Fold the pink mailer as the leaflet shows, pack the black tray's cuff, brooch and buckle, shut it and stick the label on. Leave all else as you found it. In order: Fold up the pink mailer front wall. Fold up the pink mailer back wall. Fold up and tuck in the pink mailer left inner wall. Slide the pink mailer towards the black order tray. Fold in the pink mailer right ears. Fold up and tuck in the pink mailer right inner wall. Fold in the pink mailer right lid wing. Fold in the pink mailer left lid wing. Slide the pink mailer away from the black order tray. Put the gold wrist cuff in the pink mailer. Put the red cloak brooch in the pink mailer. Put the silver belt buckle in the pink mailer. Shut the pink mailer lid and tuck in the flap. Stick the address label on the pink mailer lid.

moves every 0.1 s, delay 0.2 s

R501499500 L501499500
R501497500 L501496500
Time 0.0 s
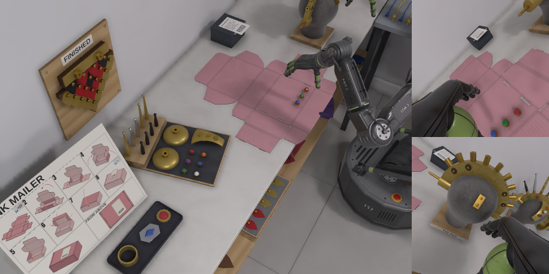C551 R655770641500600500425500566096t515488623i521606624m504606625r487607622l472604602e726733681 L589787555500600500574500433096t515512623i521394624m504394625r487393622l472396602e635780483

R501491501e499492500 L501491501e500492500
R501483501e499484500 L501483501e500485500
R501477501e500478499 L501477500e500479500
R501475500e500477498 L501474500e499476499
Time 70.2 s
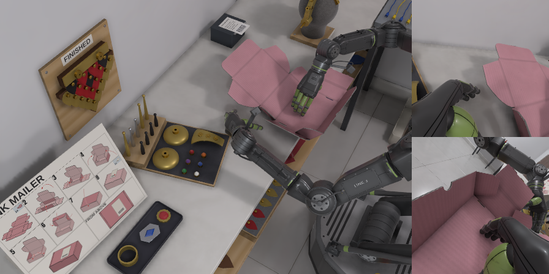C551 R593810545492600505449500414085t514498625i520598626m504597625r488599622l472597606e674768596 L534803519553560560576498435096t515512623i521394624m504394626r488393622l472396602e585791428

Lt499511495i500488494m500492496r500495497l499498499
Lt499518489i500484490m500485490r500489493l499493495
Lt500520485i500481485m500484488r500481486l498485488
Lt503515488i500486488m500484488r500485489l498483485
Lt501508493m500489491
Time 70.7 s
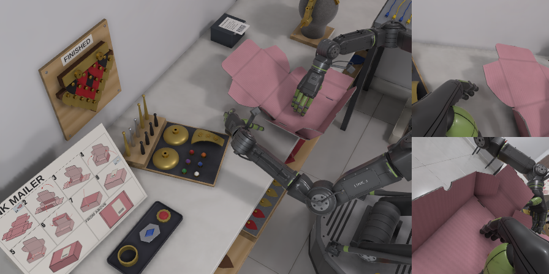C551 R593810545492600505449500414085t514498625i520598626m504597625r488599622l472597606e674768596 L534803519553560560576498435096t514522619i521384619m504386622r488389619l472394601e585790428

Lt499503497r500493494
Lt499501499l499496495
L501500502499501499500
L507500511497504495500
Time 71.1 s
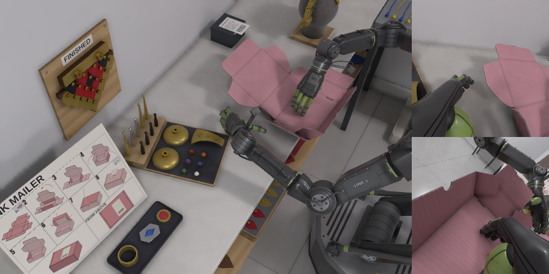C551 R593810545492600505449500414085t514498625i520598626m504597625r488599622l472597606e674768596 L534803519553560560576498435096t515536607i521371607m504370609r488373608l470378587e585790428

R503509501t501498500 L513500520496508492500
R503495501i501500500m500502500r500501500l500502499 L516498521504512492500
R503480500502501498500t501505500i501495500m500493501r500495500l500494502 L516496517511513493500
R504473495501508501500t501511500i501489500m500487500r500489500l500489503 L511496509509508496500
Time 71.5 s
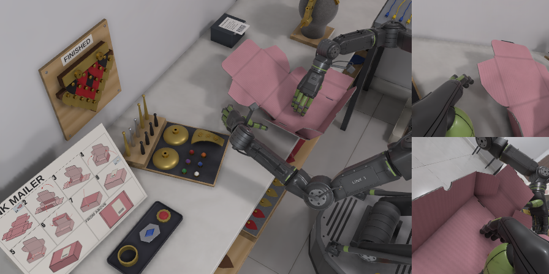C551 R593810545492600505449500414086t514498625i520599626m504598625r488599622l472597606e674768596 L537803523560559554571491430096t515537607i521370607m504370608r488369604l469376584e583789433

R506478491500515503500t500511500i500489500r500489500l500489503e506489506
R507483490499518503500t500509500i500490500m500495500r500489500l499496500
R506485491499518503500t500504500i500496500m500496500r500495500l499501499
R506485491499518503500t500503500i500496500r500496500l499503498
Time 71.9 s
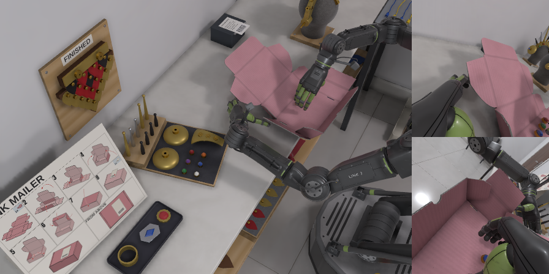C551 R595802543492599506440500420068t515505625i521589626m504587625r488590622l473585610e675764598 L542802528571549552562494421096t515537607i521370607m504370608r488369604l469376584e583788439

R506485491499518503500t501515499i500493500m500494500l499503498
R506485491499518503500t500501500i500498500m500498500l499503498
R505486491499518504500t501514498i500493499m500495499l499503498
R505485490498518504500t499493500i500503500m500501500l499503498
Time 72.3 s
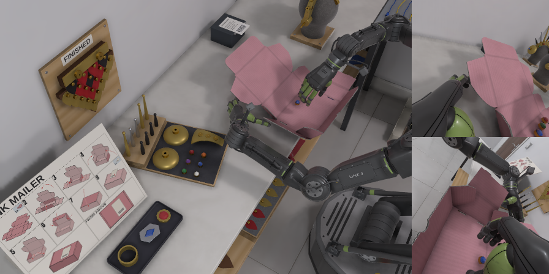C551 R597796539489599507420496439056t515512625i521582626m504583625r488584622l473583611e677763599 L542802527570549552562494422096t515537607i521370607m504370608r488369604l469376584e583788439

R506485490498518503500l499503498
R506486491499519503500l499503498
R506487490499519503500t500499500i500499500m500499500r500497500l499501498
R511491488499522504500
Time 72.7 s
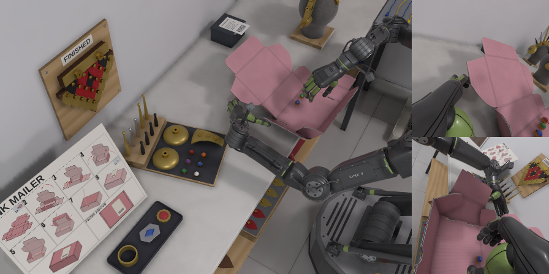C551 R599790536486599508407490463052t515514624i521581626m504582625r488584622l473582611e675764598 L542802527570549552562494422096t515537607i521370607m504370608r488369604l469376584e583788439

R516496486499526504500l500500499
R521503483498530504500l500501499
R523507482498532504500e461509469
R521511483499528504500e457473480
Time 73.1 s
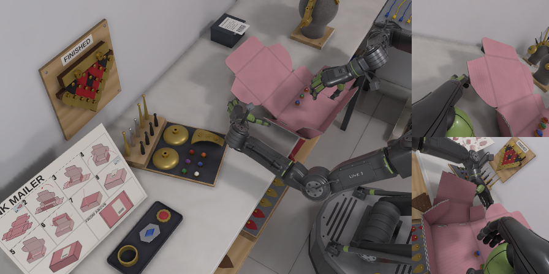C551 R603786531484598512401484497053t515513624i521581626m504581625r488581622l472583610e666767593 L542802527570549552562494422096t515537607i521370607m504370608r488369604l469376584e583788439

R517514487500521503500e456433487
R513521493500516502500e463428486
R507535499500509502500e480464488 L501499500
R503539502499502501500e495496493
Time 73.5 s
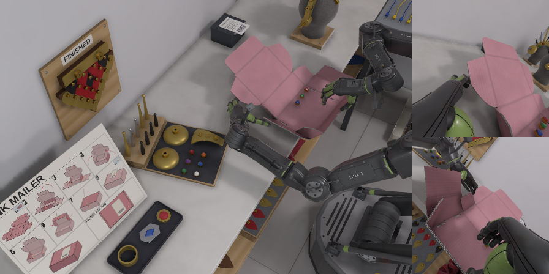C551 R611791524482597516409477535053t515513624i521581626m504581625r488581622l473583609e648756583 L542802527570549552562494422096t515537607i521370607m504370608r488369604l469376584e583789439

R502523501
R502506501
hold
hold
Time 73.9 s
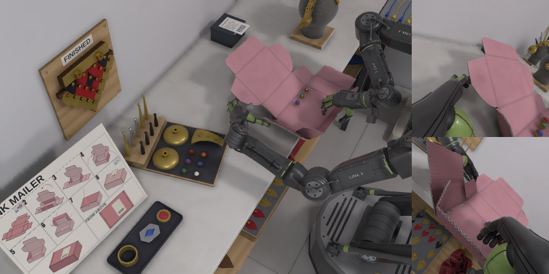C551 R613804524481597517413476542053t515513624i521581626m504581625r488581622l473583609e643748580 L542802527570549552562494422096t515537607i521370607m504370608r488369604l469376584e583788439

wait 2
L502499500
hold
L502498500
hold
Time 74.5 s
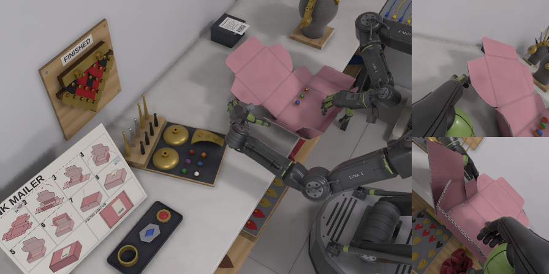C551 R613804524481597516412476542053t515513624i521581626m504581625r488581622l473583609e644748580 L542802527570549552562494422096t515537607i521370607m504370608r488369604l469376584e583789439

hold
R499499501499500498500t500503500i500496500m500497500r500496500l500497500
R497498502498500496500t500505500i500495500m500495500r500495500l500495500
R497497503498500496500i500495500r500495500l500495500
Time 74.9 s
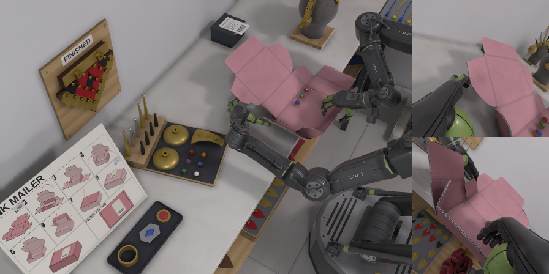C551 R613804524482597516412477542052t515513624i521580626m504581625r488581622l473583609e644748580 L542802527570549552562494422096t515537607i521370607m504370608r488369604l469376584e583789439

R497497504498500496500t500504500i500494500m500495500r500495500l500495500
R497498503498500496500t500504500i500494500m500495500r500495500l500495500
R497498503497500496500t500504500i500494500m500495500r500494500l500495500
R497498503497500495500t500504500i500494500m500495500r500494500l500495500
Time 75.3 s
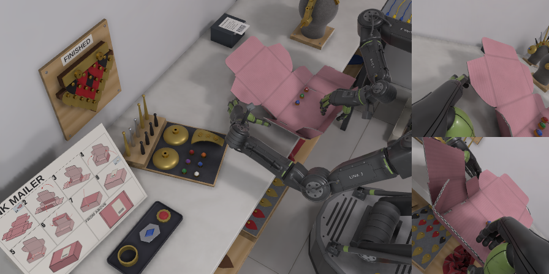C551 R611803525488598513411484543041t515518624i521574626m504575625r488574622l473577609e646747583 L542802527570549552562494422096t515537607i521370607m504370608r488369604l469376584e583789439

R497497503498500495500t500504500i500494500m500495500r500494500l500495500
R497497503498500496500t500504500i500494500m500495500r500494500l500495500
R497498504498500496500t500499500i500494500m500495500r500494500l500495500
R497498504498500496500i500494500m500495500r500494500l500495500
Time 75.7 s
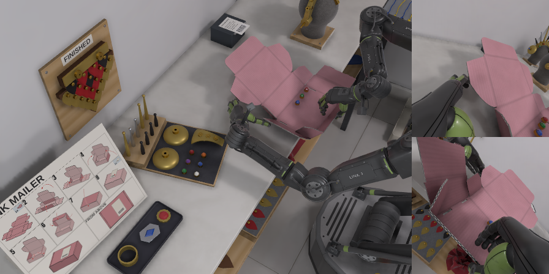C551 R610803526496599510410492543030t515522624i521566626m504569625r488567622l472570609e648745585 L542802527570549552562494422096t515537607i521370607m504370608r488369604l469376584e583789439

R497498503497500496500i500494500m500495500r500494500l500495500
R497498503497500495500i500494500m500495500r500494500l500495500
R497498503498500496500i500493500m500495500r500494500l500495500
R498498502499500498500i500493500m500495500r500494500l500495500
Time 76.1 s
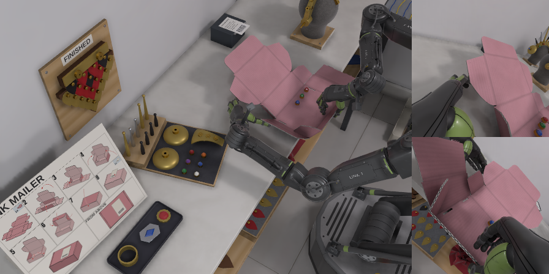C551 R608802527502600506410500543025t515521624i521559626m504563625r488560622l472564609e650744587 L542802527570549552562494422096t515537607i521370607m504370608r488369604l469376584e583789439

Ri500494499m500495500r500494500l500495500
Ri500496499m500495500l500495500
Rm500495500l500495500
R501499500m500495500l500496500
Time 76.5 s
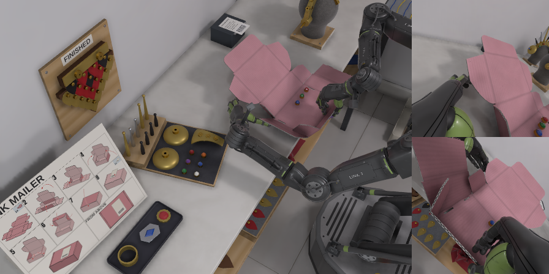C551 R607802528506600505410503543019t515520624i521551626m504556625r488553622l472558609e651744588 L542802527570549552562494422096t515537607i521370607m504370608r488369604l469376584e583789439

Rt500509499i500498499m500500499r500496499l500494500
Rt502523495i499491496m501498498
Rt504537487i498483492m501494496r500497500
Rt505539481i498480489m501491495
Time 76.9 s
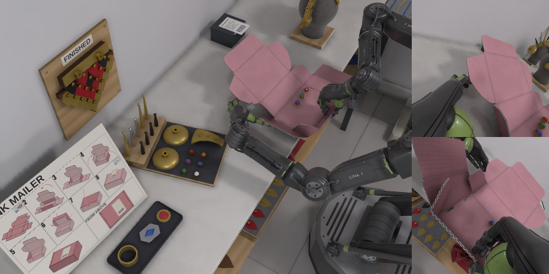C551 R607802528506600505410503543012t515524624i521549625m504552625r488549622l472552609e651744588 L542802527570549552562494422096t515537607i521370607m504370608r488369604l469376584e583789439

Rt504533484i498478487
Rt503533483i496471484m500493497r500499500l501499500
Rt503533484m500492497
Rt503534483m500492497 L502498504500502498500t500498501r500504503l501502502
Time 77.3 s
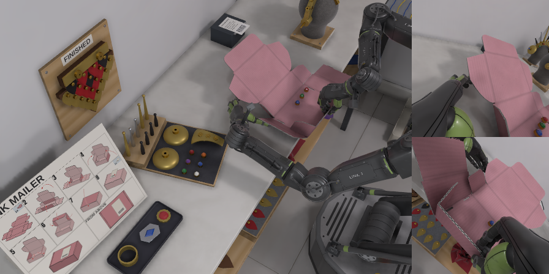C551 R607802528505600505410503543000t516535622i521549625m505547622r488548622l472550609e651744588 L542802527570549552562494422096t515537607i521370607m504370608r488369604l469376584e583789439

Ri496472483 L506496515497508493500t500496502i500502501m500501500
L511492524495513489500t500494504i500504502m500502501r500505505l501503504
L517488522495513488500t500493505i500505503m500502501
L520488514495509489500
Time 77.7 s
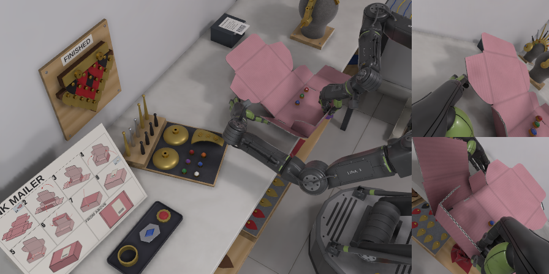C551 R607802528505600505410503543000t516535623i521548625m503544622r488547622l473549609e651744588 L543801531578545545555488417096t515535608i521371607m504370608r488373607l471379589e581786443

L517491508495503492500t501496503m500502501r500502501
L513493505496499495500t501497502i500502502m500502502r500502501l501501501
L511496502497497497500t501497502i500502502m500502502r500502502
L509497499498496499500i500502502m500502502l501502502
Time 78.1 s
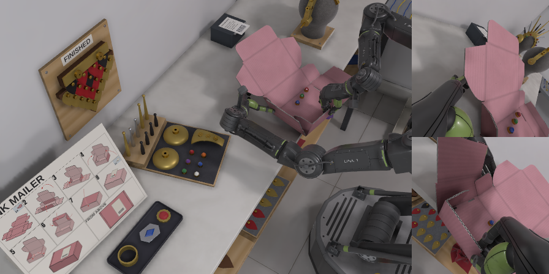C551 R608802528505600505410503544000t517535623i521549625m504543621r488547622l473549609e651744588 L551797537587535534544474414096t515529612i521375610m504372609r488376610l471379589e579779454

L506498497498496500500t500497502i500502502r500502502
Rt501535482i496471483 L505497495499497500500i500502502m500502501l500502502
L505497494499499500500t500498502
L505497494499501499500t500498502i500502501m500502501r500501501
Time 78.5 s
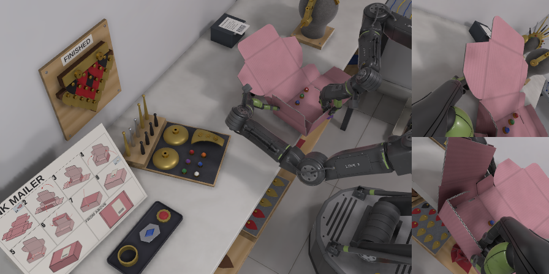C551 R608802528505600505410503544000t517535623i521548625m504543621r488547622l473549609e651744588 L553796536586534537547470417096t515526614i520377612m504375612r488378612l471381591e580783450

L505498495499502499500i500502501r500502501l500501501
L505498496499502499500t501498502i500503502m500502502l500501501
L505498496499503499500t501497502m500502502r500502501l501502502
Rt500535482 L506498495499503499500i501503502m500503502r500502502
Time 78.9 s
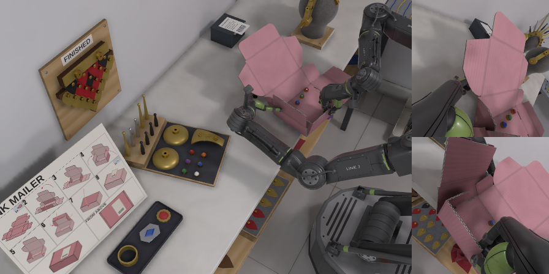C551 R608802528506600505410503544000t517535623i521548625m504543621r488547622l473549609e651744588 L555796534587534536546469417096t514523616i520379613m504377612r488379613l471383592e581785447

L506498496499503499500t501497501i501503502m500503502r500503502l500503502
L506498496498503498500t501496501i501503502l500503502
L506498496498503498500i500503502m500502502r500502501
L506498496499503499500t500497501i500503502m500502502r500502502l500501501
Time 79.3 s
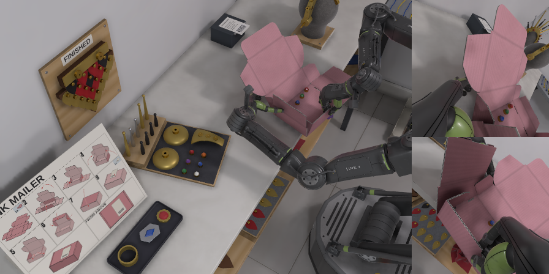C551 R607802528506600505410503544000t517535623i521548625m504543622r488547622l473549609e651744588 L557795532589532531542466416096t515520618i521382615m504380615r488382615l472386595e581785447

L506498497499503499500t500498501i500503502m500502502r500502502l500501502
Rt499534483i496471482m502495497 L505498497499503499500t500498501i500503502m500502502r500503502l500502502
Lt501497501i500503502m500502501
Lt501497501i501504502m500503501r499503501l500502502
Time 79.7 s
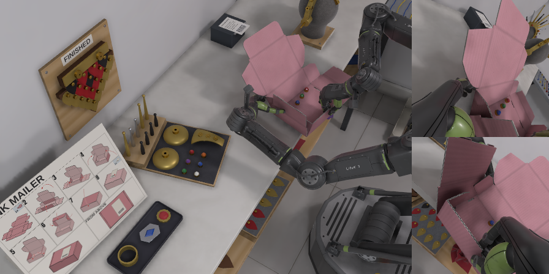C551 R607802528506600505410503544000t517535623i521548625m504543622r488547622l473549609e651744588 L559795530591530527537463415096t514516619i520385617m504382617r488384617l472387596e580784447

Lt501497501m500503501r499502501l499501500
Li501504502m500502502r500502501l499500500
Lt500497501l500501500
Lt500497501i500504502m500502501r500502501l500501501
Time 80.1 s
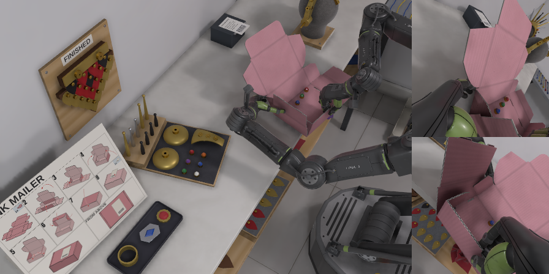C551 R607802528506600505410503544000t516534623i521548625m504543622r488547622l473549609e651744588 L559795530592530526536463415096t515514620i521386619m504385619r487387618l472391599e580784447

Lt500497501i500504502m500502501r500502501l500502501
Lt501497501i500504502m500502501
Lt501497501i500504502m500502501r500502501l500502501
Lt501497501i500504502m500502501l500501501
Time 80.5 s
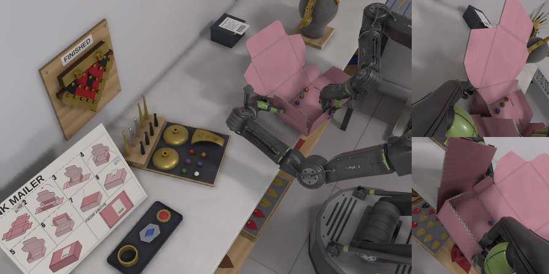C551 R608802528506600505410503544000t516534623i521548625m504543622r488547622l473549609e651744588 L559795530592530526536463415096t514512621i521388620m504387620r488390619l472392600e580784447

Lt501497501i500504502m500502501r500502501
Ll500501501
Rt498534483i496470481m502494496 Lt500497501i501504502m500502501r500502501l500502501
Li501504502l500502501
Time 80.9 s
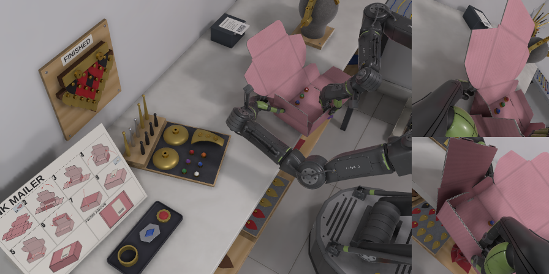C551 R608802528506600505410503544000t516534623i521548625m504543622r488547622l473549609e651744588 L559795530592530526536463415096t515509622i520390621m504389622r488392620l472394601e580784447

R501499500500499500500 L502499500i501504502
R500499499500496500500 L504499499500501500500t501497501i500504502m500501501r500501501l500501501
R500499498500494500500 L505499498i500504501m500501501
R500499498500494500500 L505499497500501500500t501497501i500504501m500502501r500501500
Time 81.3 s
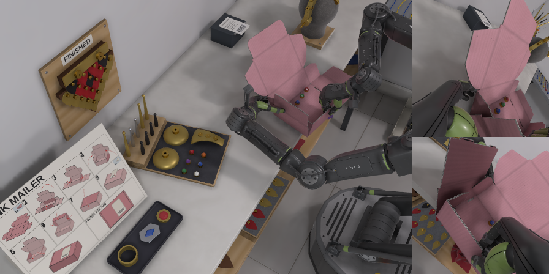C551 R608802528506600505410503543000t516534623i521548625m504543622r488547622l473549609e651744588 L559795530592530526536463415096t514508623i521392622m504391622r488393621l472396602e580784447

R499499498500493500500 L504499497i500504501r500502500
R499499499500493500500e503495502 L505499498500501499500
R500499499500494500500 L505499498t500498501
L503499499500501500500
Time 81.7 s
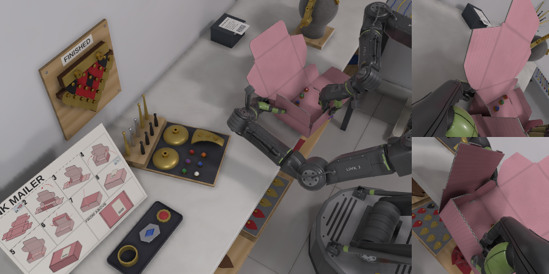C551 R607802527505600506406503534000t516534623i521548625m504543621r488547622l473549609e652743588 L561795528592530525535463414096t515506623i520393623m504393623r488395622l472396602e581785446

R500499499 L502499500
hold
Li501503501
Rt497534484i496469481 Lt500495501i501504502m500501501
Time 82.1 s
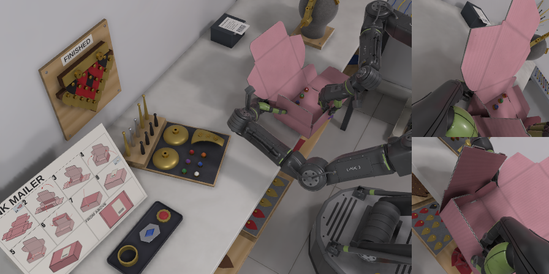C551 R607802527505600506405503531000t516534623i521548625m504543621r488547622l473549609e652742589 L561795528593530524534462414096t515506624i520394623m504393623r488395622l472396603e581785446

Lt501489501i501507502m500503501
hold
Lt501484503i500513504m500510502r500507500l500506503
Rt497535483m501495497 Lt501483501i500517503m500514501r500513500l500510505
Lt501485500l500510505
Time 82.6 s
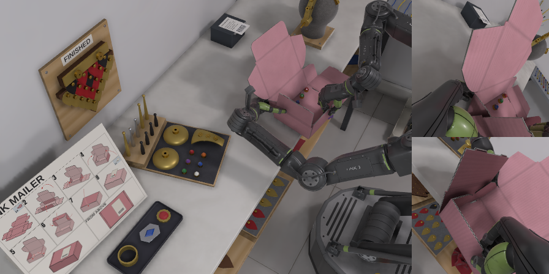C551 R607802527505600506405503531000t516533623i521548625m504542621r488547622l473549609e652742589 L561795528593530524534462414087t515498625i520397624m504395624r488395622l472396603e581785446

Lt501491499
Rm500498499 Lt501494499i501508500m500504500r500504500l500504502
Rm500499500 Lt501487497i501517498m500513499r500514500l500513502
Lt500493497i501514498m500511499l500513501
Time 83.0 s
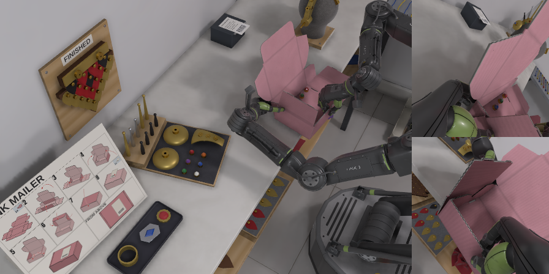C551 R607802527505600506405503531000t516533623i521547625m505543621r488547622l473549609e652742589 L561795528592530524534462414059t515483626i520410627m504408625r488408622l472406608e581785446

Lt500498499i500509499m500507500
Lt500500499i500507499m500505500r500508500l500507499
Lt501501500
R500499501499499500500 L502496497501498500500t501502500i500504499m500502500
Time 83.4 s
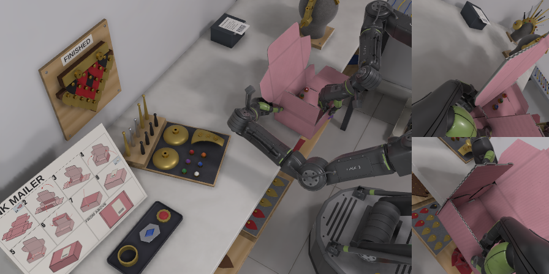C551 R607802527505600506405503531000t515534623i521547625m505543622r488547622l473549609e652742589 L561795528593530524534462414044t514478624i521419626m504419625r488421622l472420609e581785446

R498499502499497500500 L504491492501494500500t501502501i500503500
R497499502500497501500 L505488489501491499500t501503501
R496499502500497501500 L506488488502491499500r500501500
R496499502 L509490496503485499500r500501500
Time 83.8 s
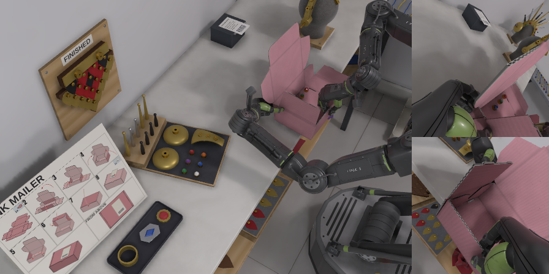C551 R607802527506600506404504529000t515533623i521547625m505543622r488547622l473549609e653742590 L562794527592530527537463415044t514481624i520421625m504421625r488425622l472424609e582787443

L513493507503475498500t501501500i501501500r500501500e523525469
L515498510505475498500e526526472
L515505507507484501500t503498500i500501500m500502500r500501499l500502500
L513510504506493503500r501501499
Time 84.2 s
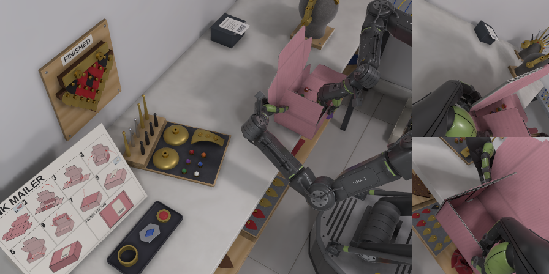C551 R606802528506600506404504527000t515533623i521547624m505543622r488547622l473549609e654742590 L564790526582527550557465426047t512484624i521423625m504421625r487421622l472424609e588794431

L511511502506499503500t500498500r501501499
L509513502505501503500r501500500
Rm500498498 L508515504503502503500m500502500
L507515505503502504500
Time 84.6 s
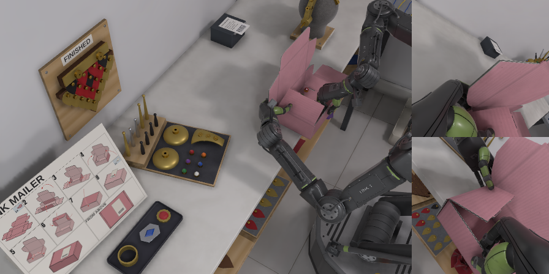C551 R606802528506600506404504527000t515533623i521547624m505543622r488547622l473549609e654742590 L566792528573524564568475431046t518483624i521423625m504421625r488419621l473426609e595801426

L507516507503502504500
L508517508503502504500
L507517507502502504500
L506516505501501503500
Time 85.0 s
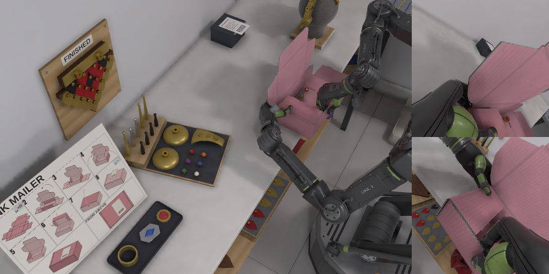C551 R606802528506600506404504527000t515533623i521547625m506544622r488547622l473549609e654742590 L567796530573524564568483429047t523484624i521422625m504422625r488419622l473425609e598803428

Lt486506500i500491500m500493500r499491500l500496501
Lt484508501i500488500m500488500l500482500
hold
L506511502500500502500t484508501
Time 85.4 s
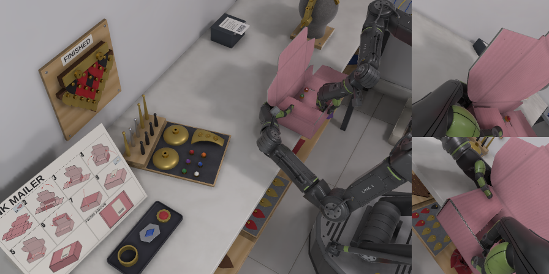C551 R606802528505600506404504528000t515533623i521547625m506544622r488547622l473549609e654742590 L568798531574524563567487427050t531487624i521422625m504422625r488418622l472425609e599804429

Lt481506500
Rt498534484i496474484 Lt478506500
Rt498517494i498486493m500499499 Lt476506499
Rt500499500i500501500m500501500 Lt474506499
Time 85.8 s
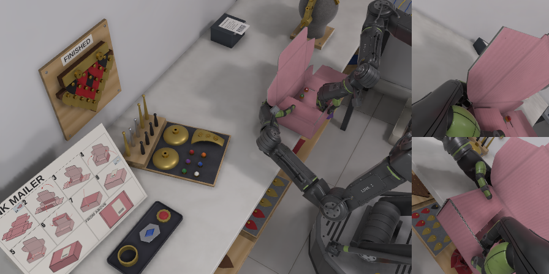C551 R606802528505600506404504527000t515533623i521547625m506544622r488547622l473549609e654742590 L568799532574525563567486427067t532494624i521411625m504411625r487410622l473410609e599804430

Rt500498500i500502500m500502500r500503500l500503500 Lt472505498
Rt500496500i500504501m501505501r500505500l500505500 Lt470505498
R500500500500499500500t500491500i500517500m501516502r499521502l499516501 Lt468505497
Rt500478500i499531501m501527503r499528501l500528500 Lt467505497
Rt500481500i499524500m499522502r500522500l500525500 Lt467504496
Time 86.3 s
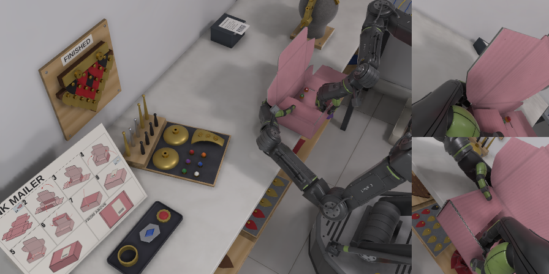C551 R605802528505600506404503527004t515529624i521549625m506546622r488549622l473551609e654742590 L568798532574525563567486427069t529495624i521411625m504411625r487410622l473410609e599804430

Rt500492500i500515499m498517501r501510498l499516499 Lt467504496
Rt500503500i500504499m499509500r501506499l500506499
Rm499506501 Lt467504495
R501487498r500503500 Lt467504495
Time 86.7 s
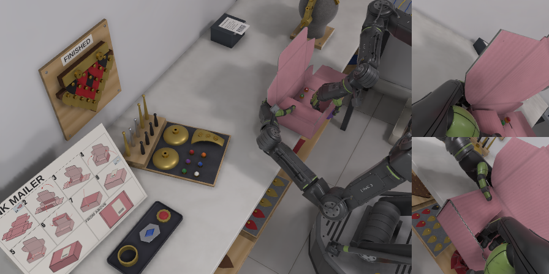C551 R605802528505600506404503526049t515510624i521576625m506571625r487575622l472578610e654742590 L568798532574525563567485427069t526495624i521411625m504411625r487410622l473410609e598803430

R503468497t500501500i500501500m499502500r500502500 Lt467505495
R503458498499496500500t500495501i500505501m499506500r500505500l500505500e507474505
R502461499498489500500e515475510
R500464499498485500500t500496500i500504500 Lt470505495
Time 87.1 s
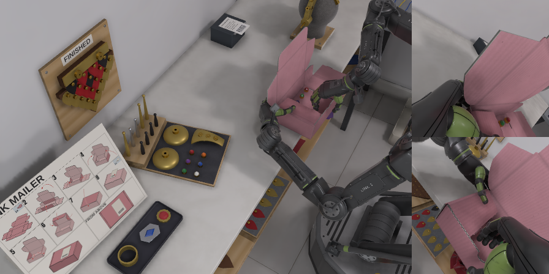C551 R606796528505600506404503526047t515515624i521578625m505577626r488578622l472580609e654738591 L568797532574525563567485427070t523496624i521411625m504411625r487410622l473410609e598803430

R499465500497483500500
R494477495496479499500 Lt471506495
R487493487495474499500
R481503482495470499500 Lt472506495
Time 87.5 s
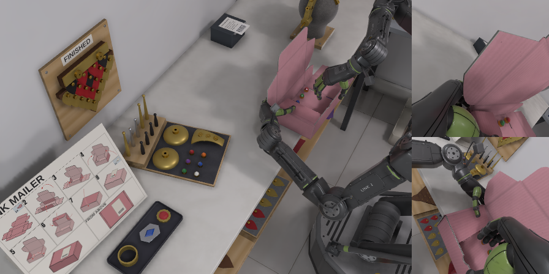C551 R606780527504600503400504506057t515511625i521582625m504583625r488583622l472585609e661729595 L568797532574525563567485428070t522496625i521411625m504411625r487410622l473410609e598803430

R480506482495469499500
R480506482494469500500 Lt472506495
R480506481494469500500 Lt473506495
R480506481495469500500
